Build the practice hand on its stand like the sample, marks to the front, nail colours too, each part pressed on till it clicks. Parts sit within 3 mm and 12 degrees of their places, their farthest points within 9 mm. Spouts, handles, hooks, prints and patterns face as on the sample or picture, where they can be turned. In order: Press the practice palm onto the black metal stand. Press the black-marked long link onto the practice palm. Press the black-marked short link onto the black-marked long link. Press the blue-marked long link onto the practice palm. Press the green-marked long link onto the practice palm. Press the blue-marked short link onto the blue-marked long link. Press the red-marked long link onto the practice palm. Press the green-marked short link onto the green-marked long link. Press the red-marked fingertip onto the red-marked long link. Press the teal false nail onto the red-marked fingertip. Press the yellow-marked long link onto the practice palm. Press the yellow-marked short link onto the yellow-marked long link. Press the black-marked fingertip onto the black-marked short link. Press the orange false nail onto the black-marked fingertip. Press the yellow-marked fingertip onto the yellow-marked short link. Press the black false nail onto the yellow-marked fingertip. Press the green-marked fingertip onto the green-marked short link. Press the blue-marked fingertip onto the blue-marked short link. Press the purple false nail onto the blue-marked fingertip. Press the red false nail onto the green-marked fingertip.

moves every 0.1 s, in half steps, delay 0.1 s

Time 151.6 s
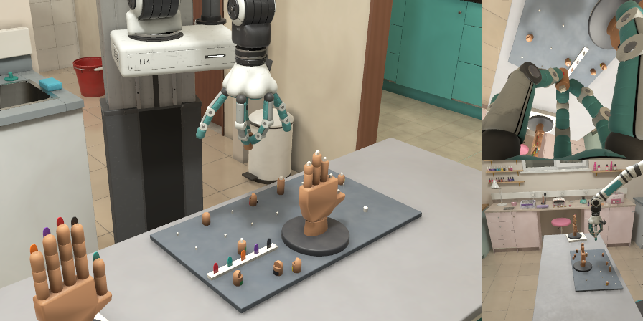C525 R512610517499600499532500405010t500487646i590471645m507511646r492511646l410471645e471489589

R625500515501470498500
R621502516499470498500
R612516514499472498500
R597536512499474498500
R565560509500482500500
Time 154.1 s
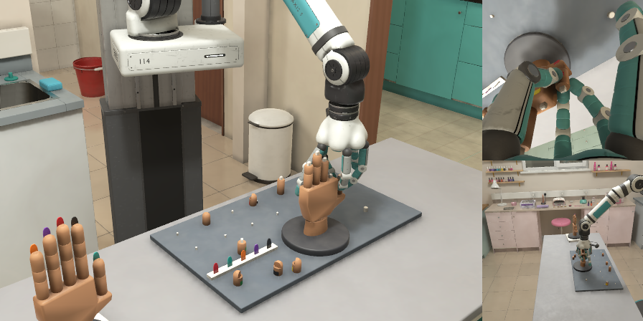C525 R553640521503600501566499425010t500486645i589471645m508510646r494511645l411471645e495514578

R496532501501500502500
hold
hold
R496520501t500519488m489485489r510486490
R498508501500500500500t500500501m500499500r500499500
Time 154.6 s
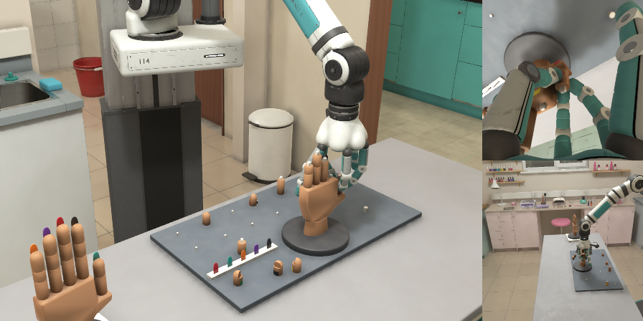C525 R553639521502600500566499425010t500486645i589471645m508510646r494511645l411471645e495514578

R498502501t500499500m500499500r499500500
R498498501m500501500
R496490501t500500498r500501499
R496478501t500500499m500501500
R498450501t500497499i502499499m502504499r497504499l498500499
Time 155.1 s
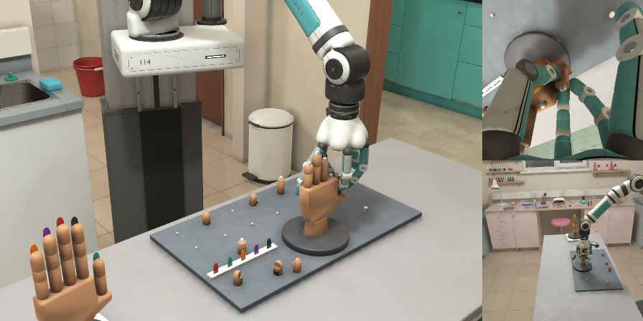C525 R553638521502600500566499425015t500483645i589471645m509512647r493513645l411471645e495512579

R498424501t500491500i512496493m507509499r492509500l490497494
R494406502500504500500t500487501i513496492m508512500r491511502l485496491
R487400497500512500500i513496492m507510501r492509502l481494488
R470410488500530500500t500495501i512496491l486496490
R453430480502550501500i510496491l492497494
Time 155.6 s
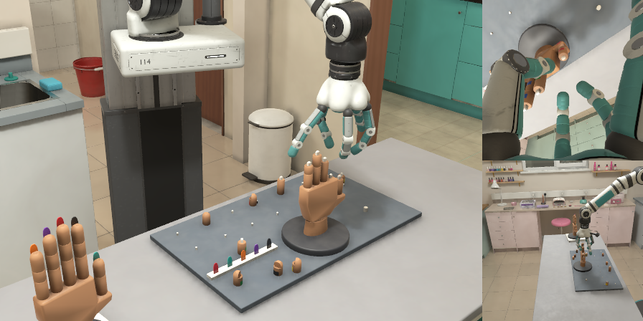C525 R550614520503600499557498418043t500470646i605466636m517524647r483523647l393465634e487501585

R438458472502568501500i507497493l495498496
R428484466501580502500i505498496
R423506463501586502500
R422524466501586502500l499500499
R422548466500584500500
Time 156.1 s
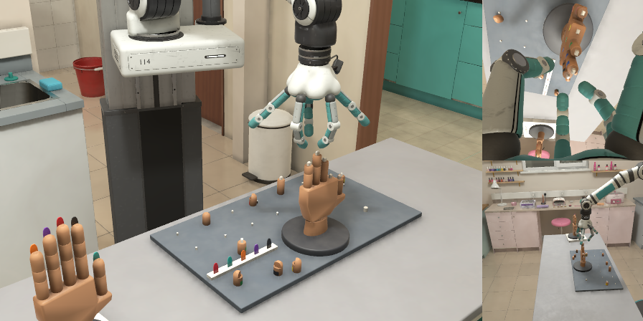C525 R531611510501600499486500401044t500470647i613463629m518525647r482524647l388463630e479497583

R422568466500584500500
R424578465501586502500
R424582465501586502500
R426582465500584500500
R429580468500578500500
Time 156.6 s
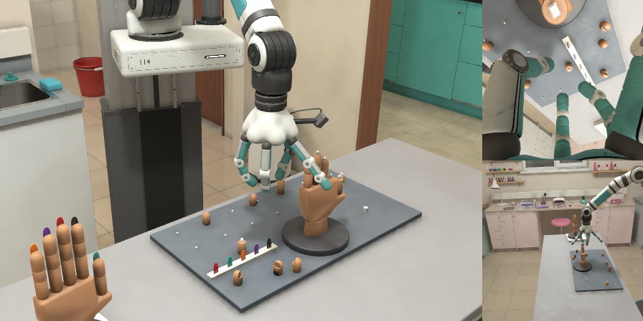C525 R510633501500600500418500442044t500470647i613463629m518525647r482524647l387463629e474505571

R444574476500562500500
R460562484500542500500
R479540491498522501500
R491520498498508501500
hold
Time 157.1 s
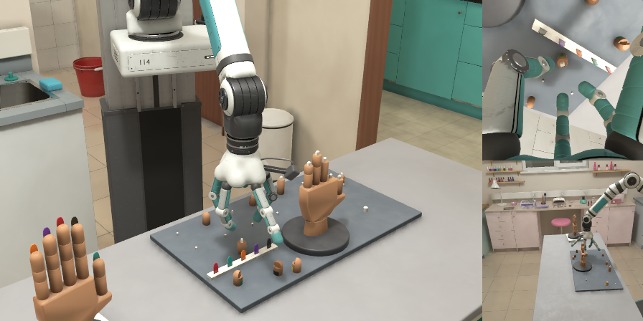C525 R501648496500600500403500474044t500470647i613463629m518525647r482524647l387463629e473513564

R498500501
hold
hold
R499506502t500502500m499498500r501498500
R499516502499498498500t500505500m497496500r503496500
R499526502t500505500m497496500r503496500
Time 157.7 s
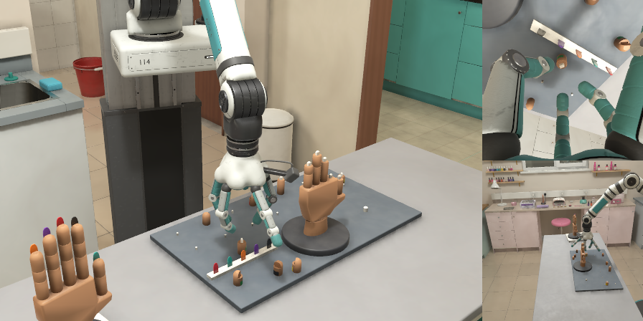C525 R502649496500600500403500474043t500471647i613463629m518524647r483524647l387463629e473515563

R496534501t500505500m497496500r503496500
R498540501t500505500m497496500r503495500
R498540501t500505500m497496500r503496500
R498530501t500505500m497495500r503495500
R496518501t500505500m497495500r504495500
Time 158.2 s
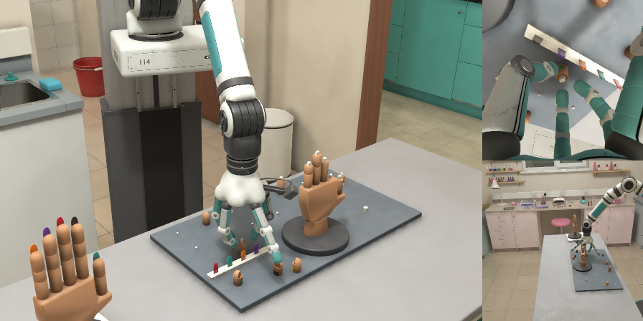C525 R502659496500600500404500473027t500479647i613463629m513518647r487517647l387463629e474521559

R497510503t500505500m496495500r504495500
R499504502t500505500m496495500r504495500
Rt500505500m496495499r504495499
R498498501t500501500m496495499r501499499
Rt500508496i499501501m495494496r505493496l501500501
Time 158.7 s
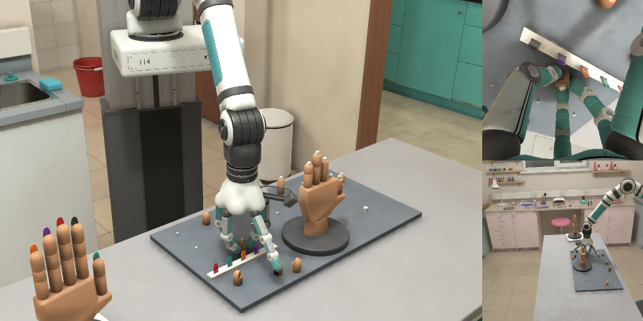C525 R502661496500600500404500473014t500485648i613463629m509512648r491512648l387463629e475522559

Rt500522485i497501503m488484487r513483487l505502504
Rt500532474i494502505m483476477r519475477l506502505
Rt500527480i494502505m486480483r515479482l506502505
Ri494502505r515479483l506502505
R496490501t500525482i494502505l506502505
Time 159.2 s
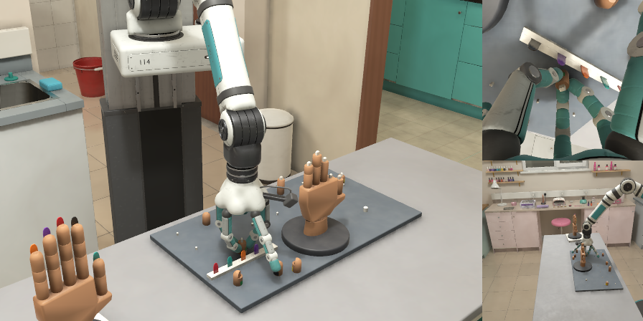C525 R502662496500600500404500473011t500487646i607465634m508511646r492511647l393465634e475522559

R496478501i494502505r514479483l506502504
R499454502i494502504l506502504
R501428502500496500500l506502504
R507406504500484500500l507502504
R517398510500470500500i496501503l507502504
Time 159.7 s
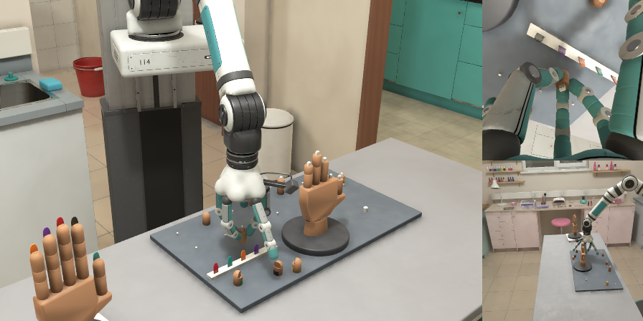C525 R502649496500600500404500471011t500486646i599468640m508511646r492511647l402468640e473513564

R533394516500450500500t500527480i494502503m486479483r515478482l506502503
R545392521501430502500t500530476i496501502m484477479r517476478l506502503
R550392523502420501500t500533472i499500500m482474476r519473475
R553396525502416499500t500534471i498501501m482473475r519472474
R553410525502416499500i497501502
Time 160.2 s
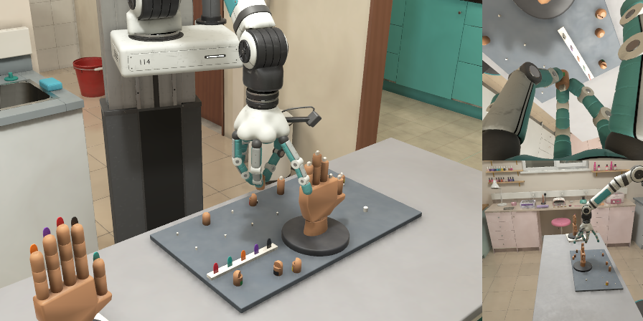C525 R513621501500600500437500422010t500487646i594469643m508511646r492511646l410471645e474499577

R553428525500416500500
R555456524500414500500
R553480525502414499500
R552492523502416499500
R552496523499416498500i501500499
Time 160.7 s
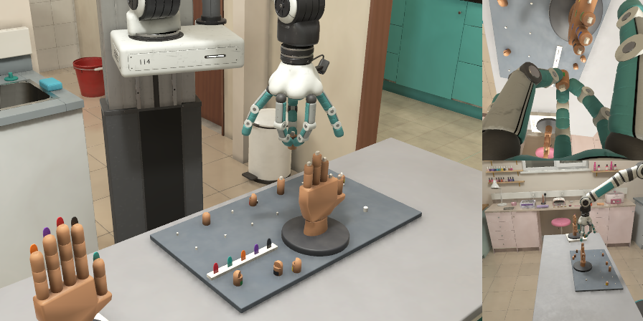C525 R529607508500600500513500401010t500487646i591470645m508511646r492511646l411471645e478497582

R551500525499418498500
R548502524500422500500
R536514519500438500500i498501500
R524526512500458500500
R510528507499478498500
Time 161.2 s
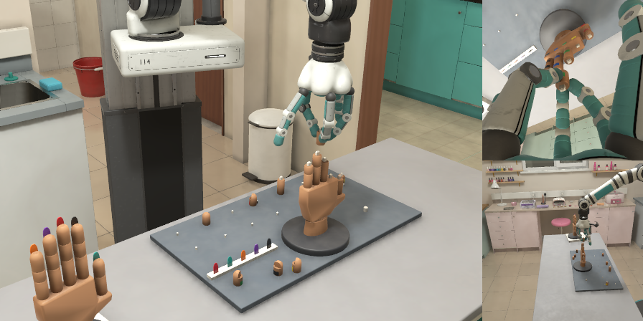C525 R542610513499600500573501432010t500487646i591471644m508511646r492511646l411471645e484500583

R501520504499492498500
hold
hold
R498498501
hold
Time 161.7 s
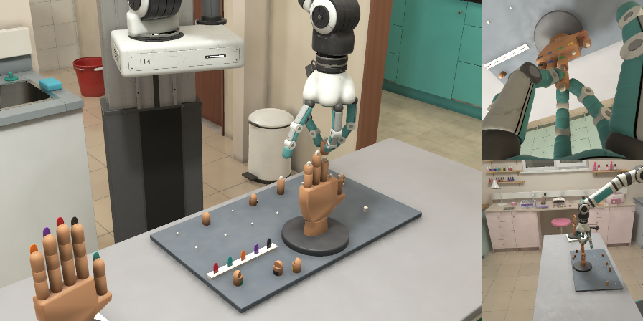C525 R543614513500600500577500437010t500487646i589471644m508511646r492511646l411471645e485501582

hold
R497500503498496501500
R497504503496494499500
R499508502496494499500
R499510502
R497514503
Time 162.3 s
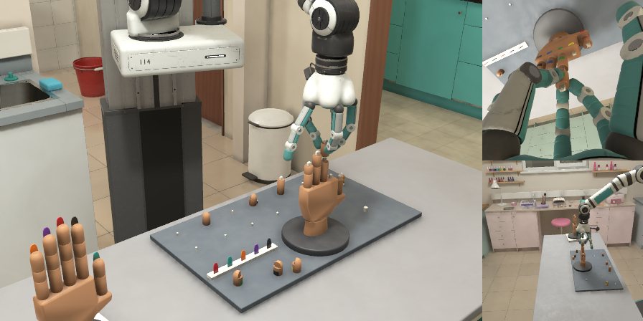C525 R543615514500600498580499440010t500487646i589471644m508511646r492511646l411471645e486501582

R496514501
R496516501
R496518501
R497526503
R496532501
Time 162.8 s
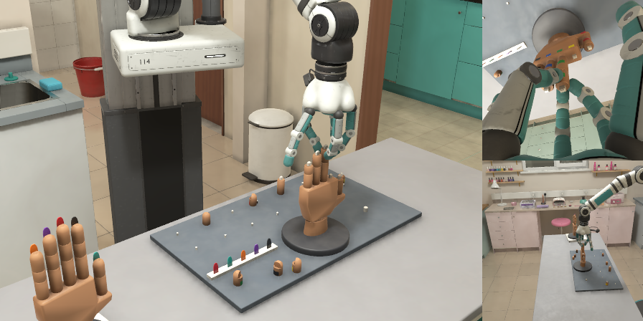C525 R543618514500600497580498440010t500487645i589471644m508511646r492511646l411471645e486502581

R497532503
hold
hold
R496520501t500526480m485479482r516478482
R496508501500500500500t500510494m494492495r506492495
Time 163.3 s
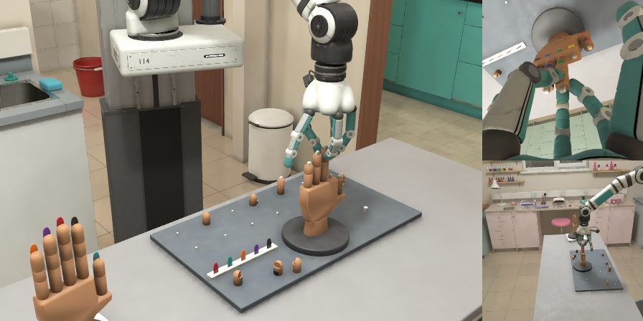C525 R543618514501600497580498440010t500487645i589471644m507511646r492511646l411471645e486503581

R498502501t500499500m499500500r500500501
R499496502m500501500r500501500
R496488501m500501500r500501500
R496478501t500501499m500501499r500501499
R497456503t500498499i503499499m502503499r498503499l497499499
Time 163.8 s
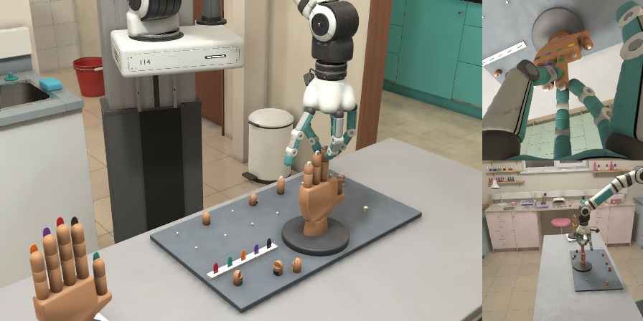C525 R543616513501600497580498440015t500483646i589471644m508513646r491512647l411471645e485501582

R493442506t500494499i509497495m505506499r495506499l490497495
R482454516500502500500t500489500i513496493m507509500r493509500l487496492
R467480530502504499500t500487501i513496492m508510501r492510501l487496492
R445514549502506499500t500492501i511496492l488496491
R425540567502508501500i510497493l489496491
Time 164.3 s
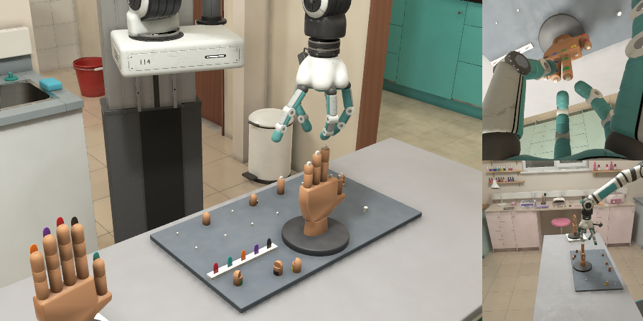C525 R536609520501600497578498438041t500471646i604466636m516523646r483523647l396466636e480493589

R414562578502508501500i507497494
R411576581502510499500i505498495l495498496
R412582579502510501500i503499497
R420582572502508501500l499500499
R439584557502506501500
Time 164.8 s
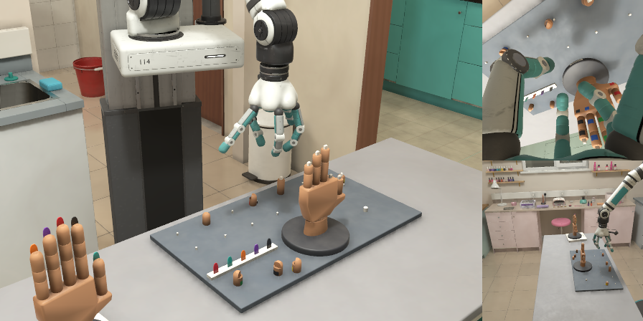C525 R514630541500600499573499431044t500470646i612463629m518524646r482524647l388463629e474488593

R456582537502504499500
R476574519
R490562507500502500500
R497540503
R499520502
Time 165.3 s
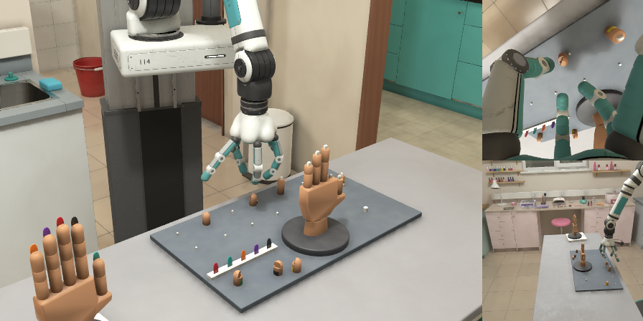C525 R508648546500600500571500429044t500470646i613463629m518524646r482524647l388464629e479496585

R498506501
hold
R498498501
hold
Rt500501500m499499500r502498499
R498506501500496500500t500504500m497496500r504495499
R498516501500492500500r503496500
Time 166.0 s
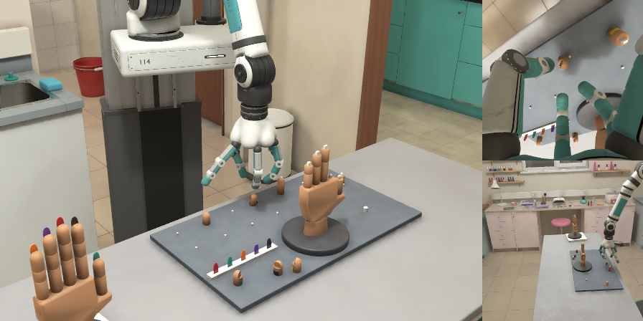C525 R508649546500600500571500430043t500471646i613463629m517524646r483524647l388464629e480497584

R498528501500492500500t500504500m497496500r503496500
R499536502500492500500t500504500m497496500r503496500
R499540502t500504500m497496500r503496500
R498538501t500504500m497496500r503496500
R496530501t500504500m497496500r503496500
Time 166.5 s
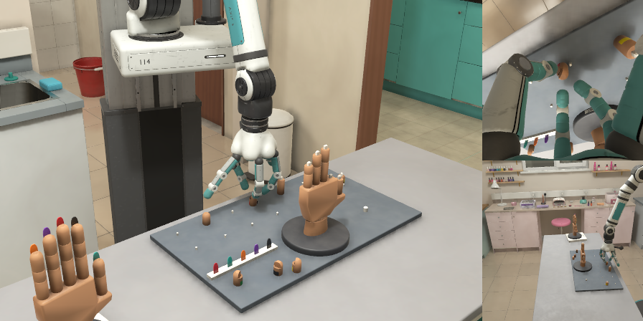C525 R508659546500600500575501434028t500477646i613463629m513518647r487517647l388464629e484504578

R496518501t500504500m497496500r503496500
R497508503t500504500m497496500r503496500
R499504502t500504500m497496500r503496500
R498502501t500504501m497495500r503496500
Rt500504501m497495500r503495500
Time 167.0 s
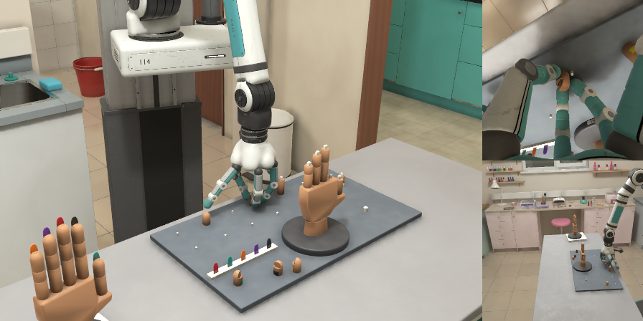C525 R508663546500600500575500434016t500483646i613463629m509513647r491512647l388464629e485506577

Rt500506497i499500501m496495497r504495497
Rt500520485i497501503m488485487r511485487l504501503
Rt500532473i494502505m482476476r518476476l506502505
Rt500534470i494502505m480473473r519474473l506502505
R498496501t500533472i494502505m481474474r519474474l506502505
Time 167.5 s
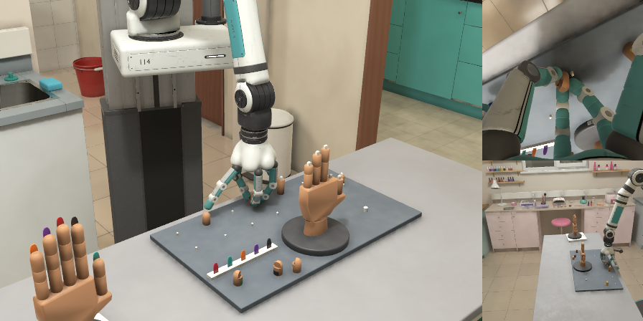C525 R508663546500600500575500434011t500486645i609465632m508511646r493510646l392465632e485506577

R498486501t500532473i494502505r519474475l506502505
R496472501500506500500i494502505m481473474l506502504
R493450498500522500500i494502504l506502504
R492432492500542500500i494502504l506502504
R488442487500564500500t500531474i493502504l507502504
